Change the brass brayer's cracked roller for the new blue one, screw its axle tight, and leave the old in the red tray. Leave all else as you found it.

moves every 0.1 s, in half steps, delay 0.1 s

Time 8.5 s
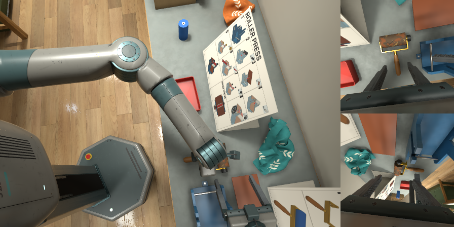C574 R551686239492571570401500488111e508613127 L525703258500600500512500401074e469618321

hold
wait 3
R495494502 L495496502
hold
R495494502 L495496502
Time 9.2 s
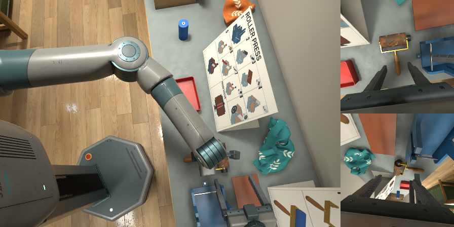C574 R551686239492571570401500488111e508612126 L525703258500600500512500401074e468618321

hold
hold
hold
R497496501500514513485 L487522500500500500482e498510495
R497496501496528528472 L478546499500500500473
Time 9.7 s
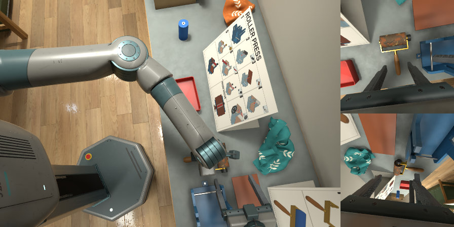C574 R551686239492571570401498490111e508612126 L524703258500600500512500401066e468618321

R497494501495540538500 L473566499
R496494503494542540487 L477568501500500500497
R496494503496542541500 L486564501
R496494503496542541486 L491556500
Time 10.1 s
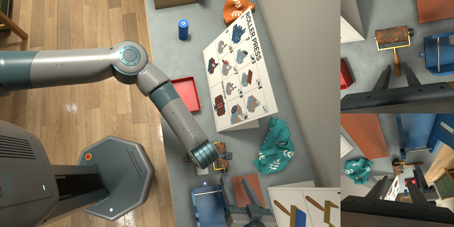C574 R551685240492571570404476513070e509611126 L521715258500600500512500401044e467625321

R497494501496542541500e509490509 L496538500
R499492502496542541486 L497518501501500498460
R497494501495542543500 L499504502501500498460
R496494503494540540500 L497500501500500500490
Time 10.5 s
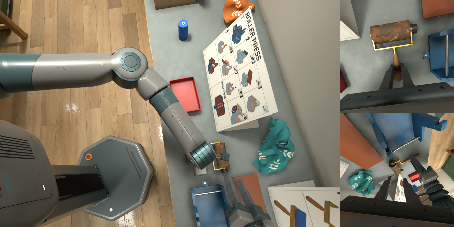C574 R551685240492570570419454537042e509609127 L521720258500600500512500401023e466628320

R496496503496528528500 L497500501500500500490
L497500501500500500490
hold
hold
